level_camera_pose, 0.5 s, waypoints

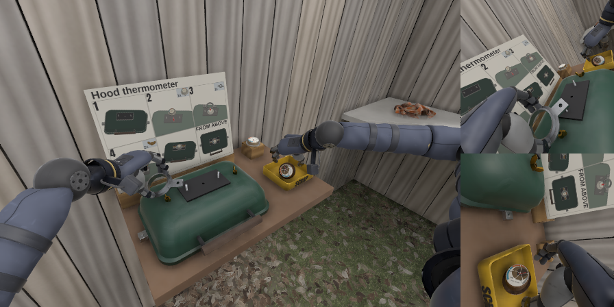R 213 434 650, 22 85 48, -91 0 42, 67, tips 15 6 124, 24 87 126, 6 87 125, -10 41 64, -22 40 57. L -180 356 429, 21 91 36, -22 41 -89, 53, tips 14 -14 124, 24 -80 126, 6 -84 126, -10 -43 56, -22 -42 51. Camera 486, 1 53 85, 100 -2 0
R553609412522585548409500542067t500500500i500500500m500500500r500500500l500500500 L455589357521591536478541411053t500500500i500500500m500500500r500500500l500500500

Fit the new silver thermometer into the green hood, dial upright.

R541600433514587547404500527067r500499502l501500502 L455589357521591536478541411038t500479496i500505500m500516496
